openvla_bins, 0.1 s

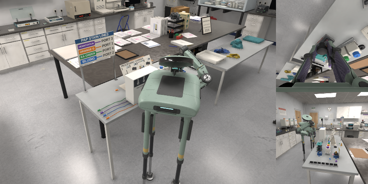R 454 -265 2068, 7 57 82, -98 -10 15, 27. Base. Camera 2023, -1 -83 -55

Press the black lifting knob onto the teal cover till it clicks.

128 128 128 128 128 128 1 139 125 132
